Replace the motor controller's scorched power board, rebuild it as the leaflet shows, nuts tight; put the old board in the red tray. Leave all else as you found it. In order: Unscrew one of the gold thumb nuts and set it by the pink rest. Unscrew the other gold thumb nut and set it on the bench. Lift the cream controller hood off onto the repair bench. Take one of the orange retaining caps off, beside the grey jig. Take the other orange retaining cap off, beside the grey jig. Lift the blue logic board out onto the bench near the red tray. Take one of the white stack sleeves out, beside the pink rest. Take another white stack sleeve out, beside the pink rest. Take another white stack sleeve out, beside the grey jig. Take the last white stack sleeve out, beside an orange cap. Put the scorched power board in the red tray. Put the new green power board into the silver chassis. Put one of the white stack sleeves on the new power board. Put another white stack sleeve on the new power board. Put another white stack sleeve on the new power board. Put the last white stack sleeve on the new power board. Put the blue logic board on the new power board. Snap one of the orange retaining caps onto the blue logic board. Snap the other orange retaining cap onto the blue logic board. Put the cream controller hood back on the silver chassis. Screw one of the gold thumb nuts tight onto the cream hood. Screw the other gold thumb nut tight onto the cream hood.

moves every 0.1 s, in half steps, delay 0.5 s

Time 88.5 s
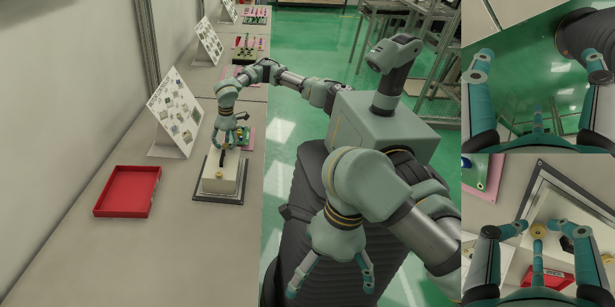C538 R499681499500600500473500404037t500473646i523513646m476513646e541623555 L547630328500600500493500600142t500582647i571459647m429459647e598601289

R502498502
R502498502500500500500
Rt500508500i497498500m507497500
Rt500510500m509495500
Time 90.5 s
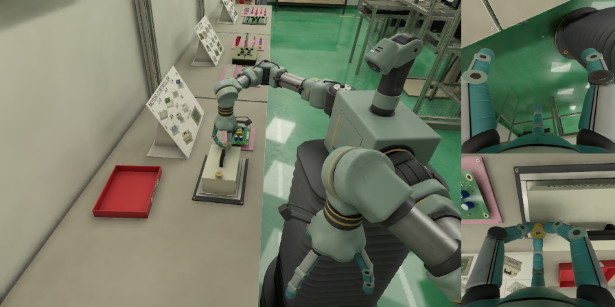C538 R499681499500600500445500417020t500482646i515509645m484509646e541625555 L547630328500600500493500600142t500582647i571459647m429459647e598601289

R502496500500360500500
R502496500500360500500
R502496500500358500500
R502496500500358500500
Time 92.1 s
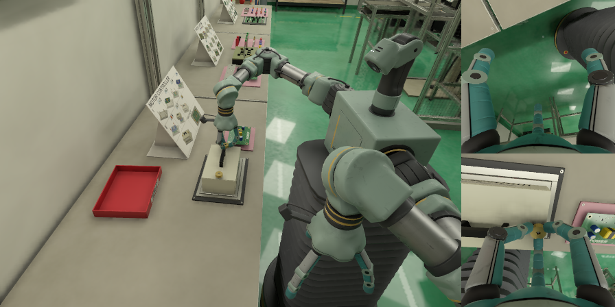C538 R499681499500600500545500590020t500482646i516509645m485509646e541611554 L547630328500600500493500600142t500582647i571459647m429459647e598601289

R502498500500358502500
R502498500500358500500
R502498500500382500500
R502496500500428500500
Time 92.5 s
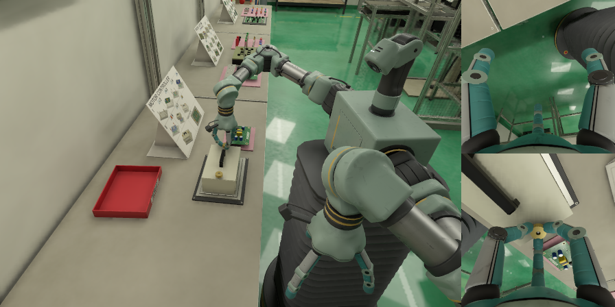C538 R499681499500600500464501593020t500482646i515509645m485509646e541609554 L547630328500600500493500600142t500582647i571459647m429459647e598601289

R502496500500468500500
hold
hold
Rm528485481
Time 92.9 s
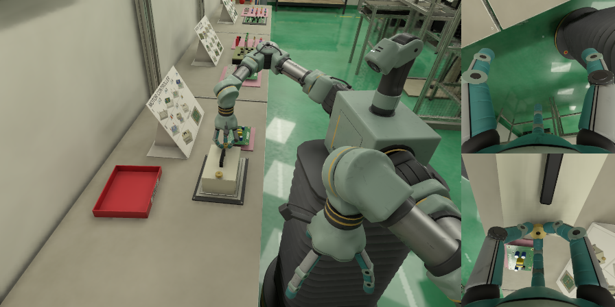C538 R499681499500600500407500538020t500482646i515509645m484509646e541606553 L547630328500600500493500600142t500582647i571459647m429459647e598601289

Rt500516492i481488489m522488487
R502496502500502500500t500506498i493496497m508496497
Rt500499500i501500500m499500500
R502496502500504500500t500498500i502501500m498501500
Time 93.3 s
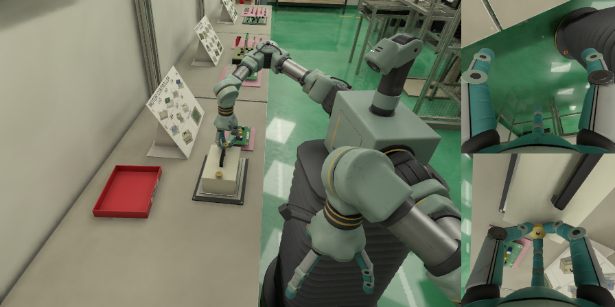C538 R499681499500600500401500516020t500482646i515509645m484509646e541605553 L547630328500600500493500600142t500582647i571459647m429459647e598601289

R502498502500510500500t500497499i502501499m498501499
R502498502500548500500t500497499i503502499m497502499
R502498502500590500500t500495500i505503500m495503500
R502498502500624500500t500495501i504502501
R502498500500636500500
R502498502500640500500i502501501e498512500
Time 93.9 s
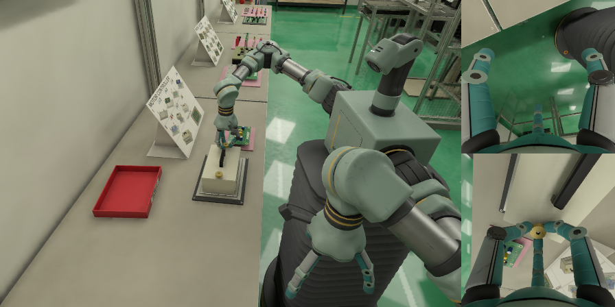C538 R499681499500600500402500517024t500480646i517510646m483510646e541604553 L547630328500600500493500600142t500582647i571459647m429459647e598601289

R502498500500640500500
R502496502500640500500
R502498502500640500500
R502498502500640500500
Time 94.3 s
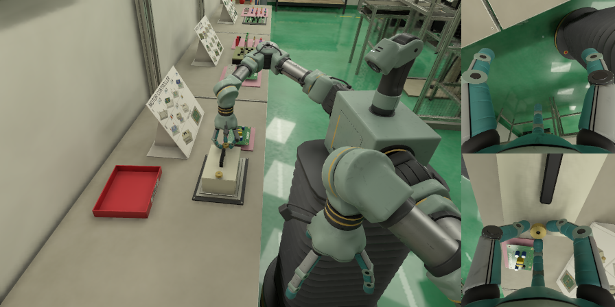C538 R499681499500600500417500555034t500475646i521513645m478513646e541606553 L547630328500600500493500600142t500582647i571459647m429459647e598601289

R502498502500642500500
R502498500500642500500
R502498500500642502500
R502498500500640500500
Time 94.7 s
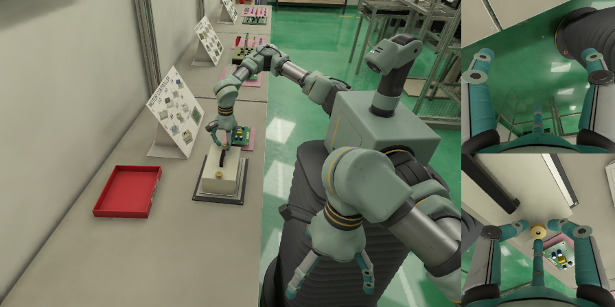C538 R499681499500600500483500599037t500474646i523513646m477513646e541608554 L547630328500600500493500600142t500582647i571459647m429459647e598601289

R502498502500640500500e498514500
R502498502500640500500
R502498502500640500500
R502498500500640500500
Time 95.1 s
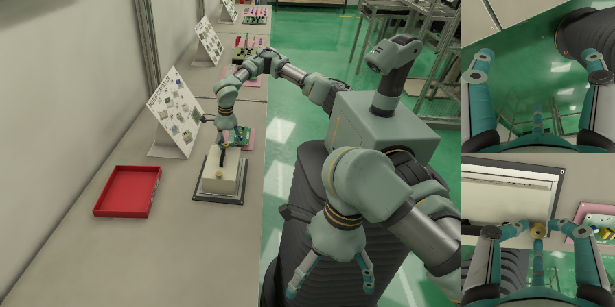C538 R499681499500600500561500579037t500474646i523513646m477513646e541612555 L547630328500600500493500600142t500582647i571459647m429459647e598601289

R502498500500640500500
R502498502500640500500
R502498502500640500500
R502498502500640500500
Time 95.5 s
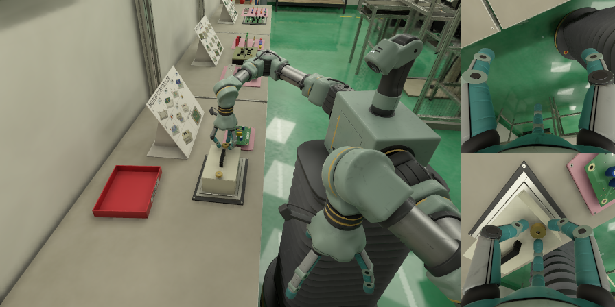C538 R499681499500600500599500510037t500474646i523513646m477513646e541615555 L547630328500600500493500600142t500582647i571459647m429459647e598601289

R502498500500642500500e495516497
R502498500500642500500
R502498500500640500500
R502498502500640500500
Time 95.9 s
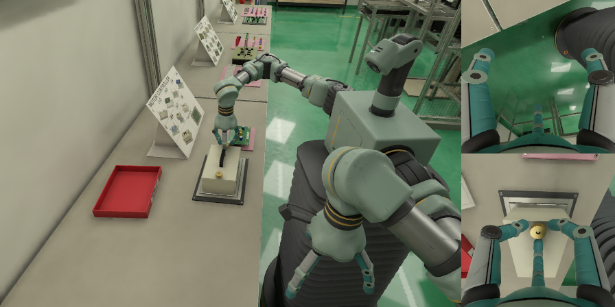C538 R499681499500600500576500434037t500474646i523513646m478513646e541618555 L547630328500600500493500600142t500582647i571459647m429459647e598601289

R502498502500632500500
R502498502498596500500
hold
R502498502500518500500
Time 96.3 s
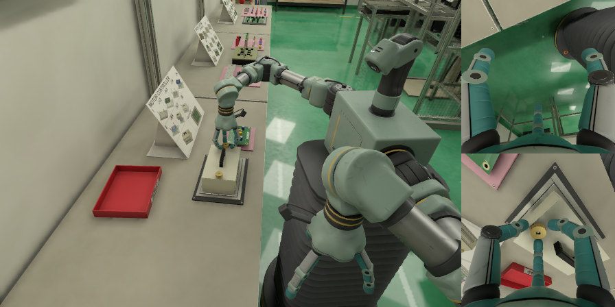C538 R499681499500600500503500400037t500474646i523513646m477513646e541621555 L547630328500600500493500600142t500582647i571459647m429459647e598601289

hold
R502498500500500500500
hold
Rt500505500i494496500m506496500
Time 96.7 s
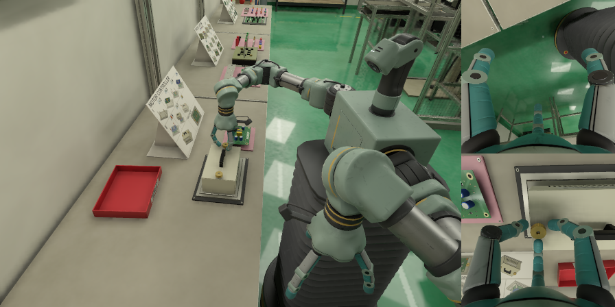C538 R499681499500600500434500425037t500474646i523513646m477513646e541625555 L547630328500600500493500600142t500582647i571459647m429459647e598601289

Ri492495500m508495500
Rt500505500i496498500m503498500
Rt500505500i496498500m504498500
Rt500501500i499499500m501499500
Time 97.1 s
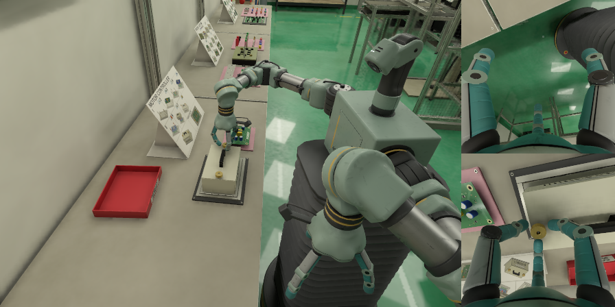C538 R499681499500600500428500430037t500474646i523513646m477513646e541626555 L547630328500600500493500600142t500582647i571459647m429459647e598601289

Rt500506497i491495496m510494496
Rt500514492i480489488m520488488
Rt500522488i472484480m528484480
R502496502500476500500t500520489i473485481
R502496502500432500500t500514493i480489488m520488488
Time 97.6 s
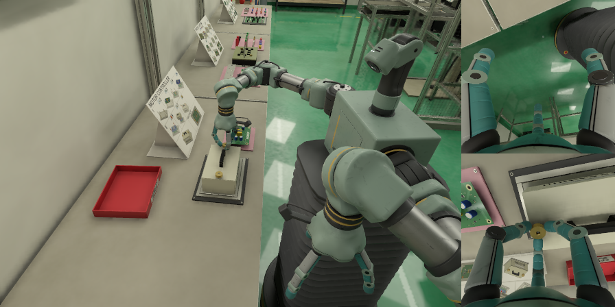C538 R499681499500600500429500430024t500480647i517510647m482510647e541626555 L547630328500600500493500600142t500582647i571459647m429459647e598601289

R502494502500390500500t500513494i481490489m519489489
R502496502500368500500i482489489
R502496502500362500500t500514493i481488488m521489487
R502496502500360502500t500517492i478486486m524488485e500470498
R500496502500358502500t500519490i476485483m526486482
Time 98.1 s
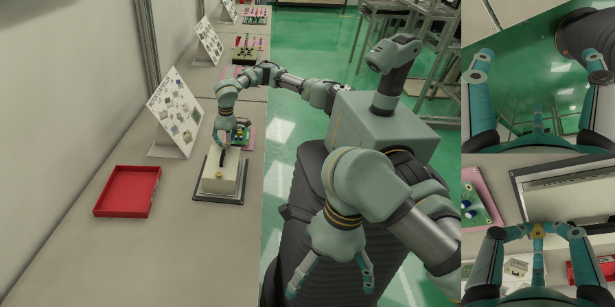C538 R499681499500600500430500428020t500482645i515509645m484509646e541626555 L547630328500600500493500600142t500582647i571459647m429459647e598601289

R502496502500358500500t500520489i474484482m527486481
R500496502500358500500
R502496502500360500500
R502496500500360500500
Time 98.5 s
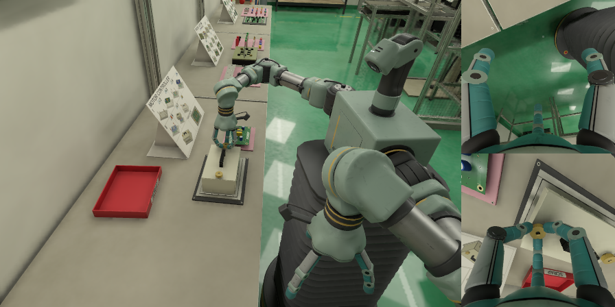C538 R499681499500600500491500400020t500482645i515509646m484509646e541623555 L547630328500600500493500600142t500582647i571459647m429459647e598601289

R502496500500360500500
R502496500500358500500
R502496500500358500500
R502496500500358500500
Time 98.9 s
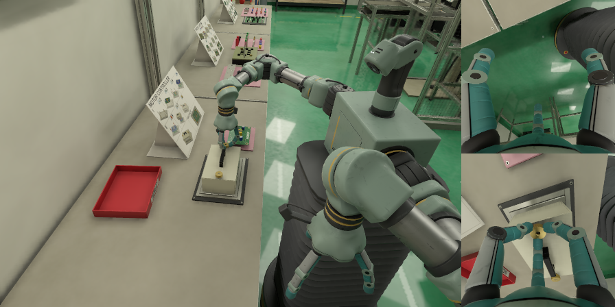C538 R499681499500600500567500426020t500482645i515509645m484509646e541618555 L547630328500600500493500600142t500582647i571459647m429459647e598601289

R502496500500358500500e500476498
R502496500498358500500
R502496500498358500500
R502496500498360500500
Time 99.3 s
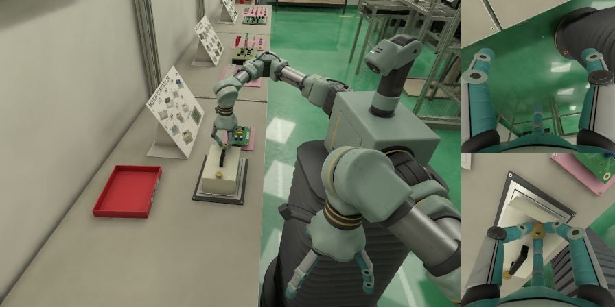C538 R499681499500600500600500498020t500482645i515509645m484509646e541615555 L547630328500600500493500600142t500582647i571459647m429459647e598601289

R502496502500360502500
R502496502500360502500
R502496500500358500500
R502496500500358500500
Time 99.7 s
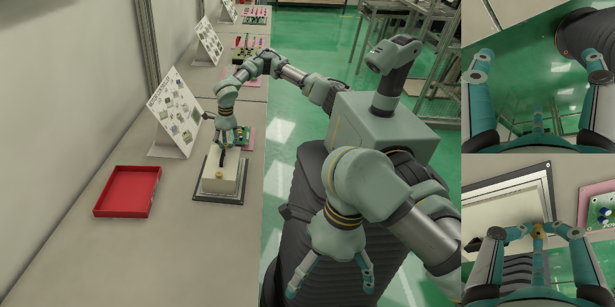C538 R499681499500600500569500572020t500482645i515509645m484509646e541612554 L547630328500600500493500600142t500582647i571459647m429459647e598601289

R502496502500358500500e497478492
R502496502500358500500
R502496502500360500500
R502496502500384500500
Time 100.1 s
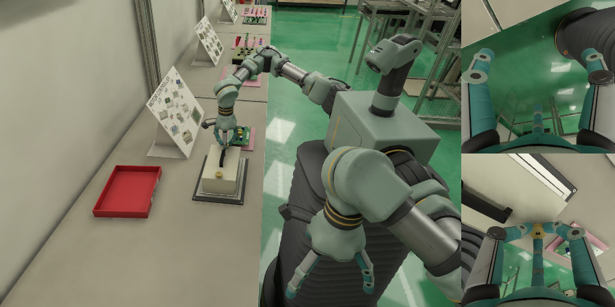C538 R498681499500600500495500600020t500482645i515509645m484509646e541609554 L547630328500600500493500600142t500582647i571459647m429459647e598601289

R502496502500428500500
R502496502500468500500t500517492i478485485m525488484
Rt500512494i483488489m520490488
Ri482488489
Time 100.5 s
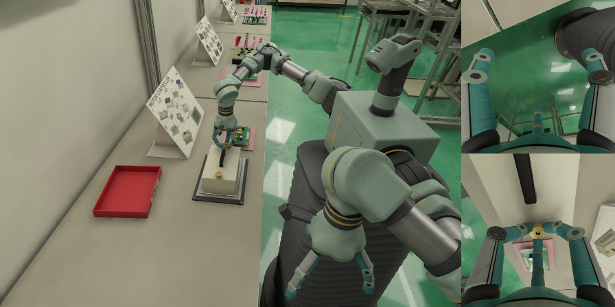C538 R498681499500600500423500564020t500482645i515509645m484509646e541606553 L547630328500600500493500600142t500582647i571459647m429459647e598601289

Rt500513494i482489489
hold
hold
hold
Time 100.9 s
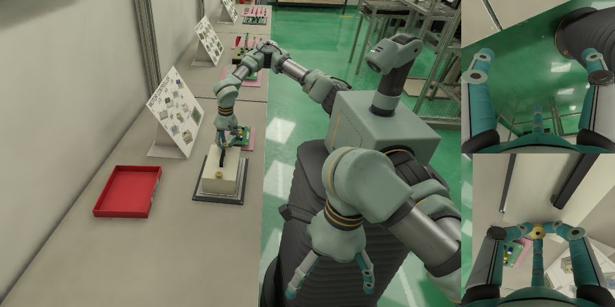C538 R498681499500600500402500517020t500482645i515509645m484509646e541604553 L547630328500600500493500600142t500582647i571459647m429459647e598601289

R504496501
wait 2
Rt500507497i490494495m510495495
R504494501500502500500t500499500i499500500m501500500
Rt500498500i501501500m499501500
R502496500500510500500t500497500i502501500m498501500
R502496500500548500500t500496500i502501499m497501499
R502498500500590500500t500496500i505502499m495502499
R502498502500624500500t500496500i505503500m495502500
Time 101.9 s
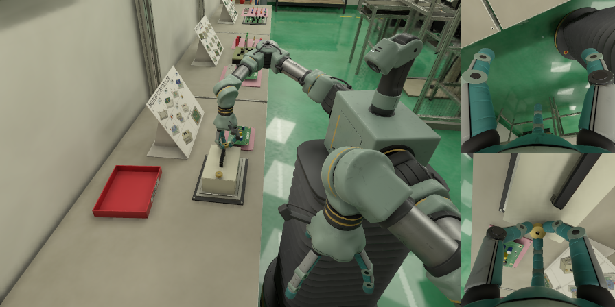C538 R498681499500600500401500517021t500481646i516509646m484509646e541604553 L547630328500600500493500600142t500582647i571459647m429459647e598601289

R502498502500636500500t500497501
R500498502500640500500m498501501
R500498502500640500500m499501501e498512500
R502498502500640500500
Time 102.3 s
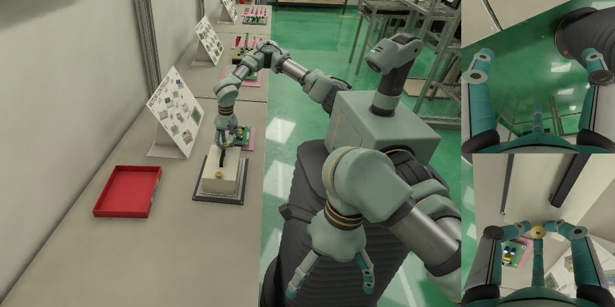C538 R499680499500600500405500531028t500477646i519510646m481511646e541604553 L547630328500600500493500600142t500582647i571459647m429459647e598601289

R502498502500640500500
R502498500500640502500
R502498500500640502500
R502498500500642500500
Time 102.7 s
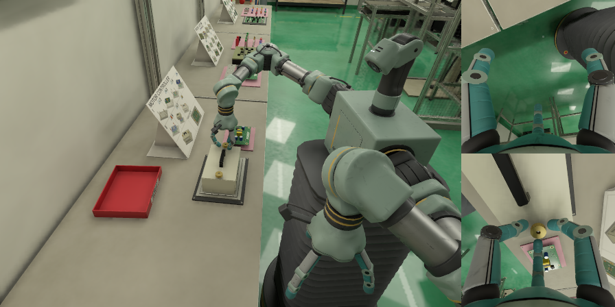C538 R499680499500600500454500589037t500473647i523513646m477513646e541607554 L547630328500600500493500600142t500582647i571459647m429459647e598601289

R502498502500642500500
R502498502500642500500
R502498502500640500500
R502498500500640500500e496516499
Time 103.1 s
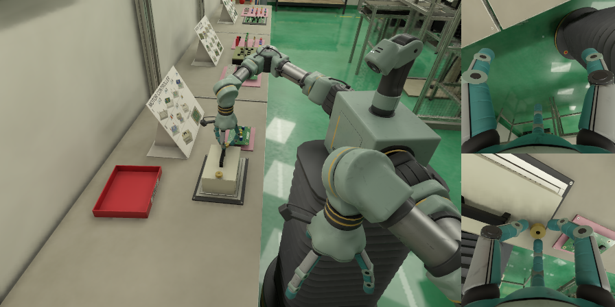C538 R498680499500600500533500594038t500473647i523513646m477514647e541610554 L547630328500600500493500600142t500582647i571459647m429459647e598601289

R502498500500640500500
R502496500500640500500
R502498502500640500500
R502498502500640500500
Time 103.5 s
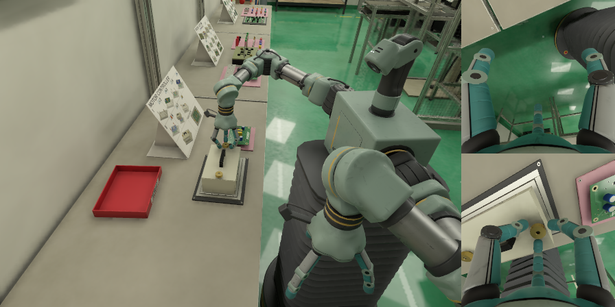C538 R498680499500600500592500540038t500473647i523513646m477514647e541613555 L547630328500600500493500600142t500582647i571459647m429459647e598601289

R502498502500640500500e495516497
R502498502500640500500
R502498500500640500500
R502498500500642500500
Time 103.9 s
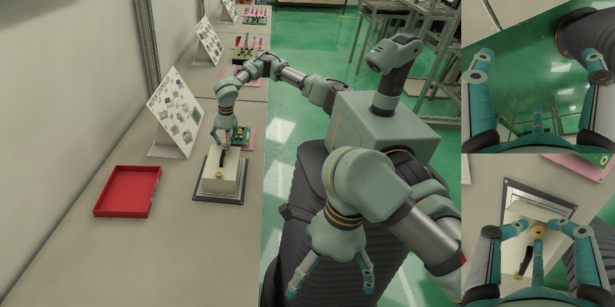C538 R499680499500600500592500460038t500473647i523513646m477514647e541616555 L547630328500600500493500600142t500582647i571459647m429459647e598601289

R502498500500642500500
R502498502500642500500
R502498502500632500500
R502498502500594500500
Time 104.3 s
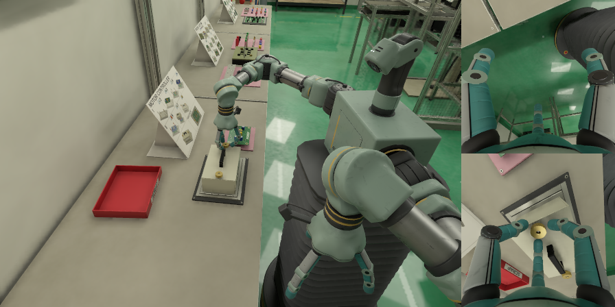C538 R498680499500600500534500406038t500473647i523513646m477514647e541619555 L547630328500600500493500600142t500582647i571459647m429459647e598601289

R502498500500550500500
hold
hold
hold
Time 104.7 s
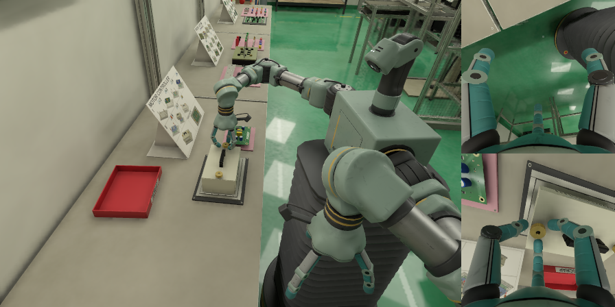C538 R499680499500600500454500411038t500473647i523513646m477514647e541623555 L547630328500600500493500600142t500582647i571459647m429459647e598601289

hold
hold
hold
hold
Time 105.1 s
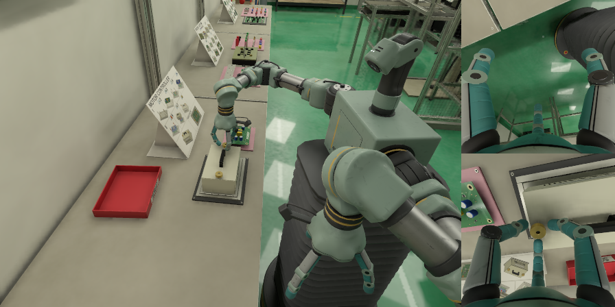C538 R499680499500600500429500430038t500473647i523513646m477514647e541625555 L547630328500600500493500600142t500582647i571459647m429459647e598601289

hold
Rt500505500i494497501m504497500
Ri492496501
Rt500506500i496498500m505497500
Rt500505500i496498500m505498500
Rt500503500i498499500m503499500
Rt500507497i490494496m508495496
Rt500513493i482490490m515491491
Rt500515492i479488487m519489488
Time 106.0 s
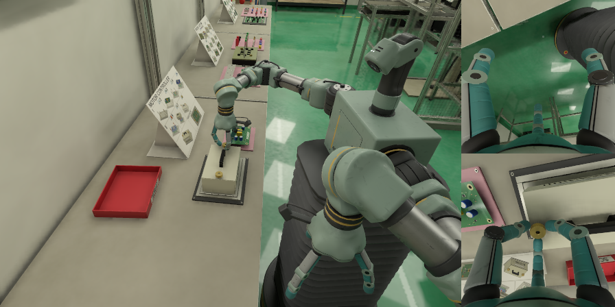C538 R499680499500600500429500430028t500477647i518510647m480511647e541625555 L547630328500600500493500600142t500582647i571459647m429459647e598601289

R500498502498476500500
R500496502498432502500t500515492i479488487m519489489
R500496502500392502500t500516492e498476500
R500496502500368502500t500517491i477486485m521489487
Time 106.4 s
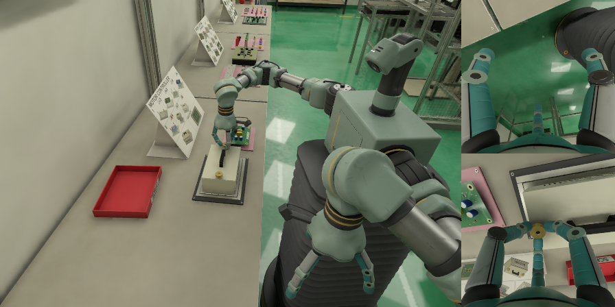C538 R499680499500600500429500430022t500481647i516509647m483510646e541625555 L547630328500600500493500600142t500582647i571459647m429459647e598601289

R500496500500360500500t500519490i475484483m524487485
R500496500500360500500t500521488i473483480m526486482
R500496500500358500500t500521489m526486483
R500496500500358502500
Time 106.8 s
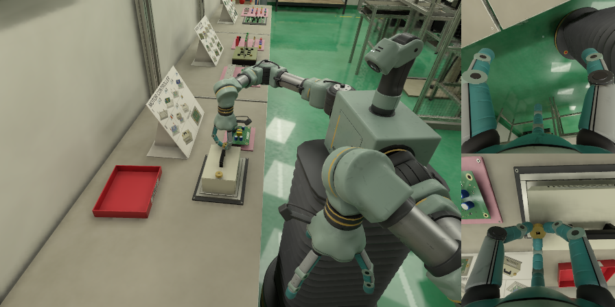C538 R499681499500600500445500416020t500482646i515509646m484509645e541625555 L547630328500600500493500600142t500582647i571459647m429459647e598601289

R500496500500358502500
R500496500498358502500
R500496500500358500500
R500496500500358500500e497474494
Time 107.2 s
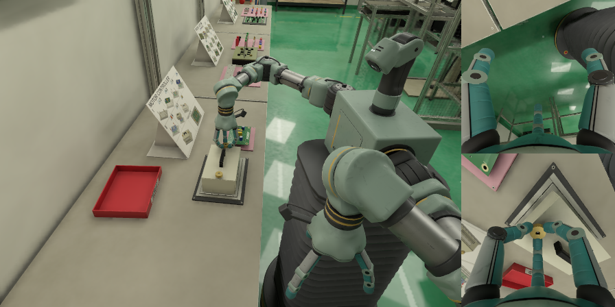C538 R499681499500600500521500402020t500482646i515509646m484508645e541621555 L547630328500600500493500600142t500582647i571459647m429459647e598600289

R502496500500360500500t500520489i474482481m526487483
R502496500500360500500
R502496500500360500500
R502496500500358500500
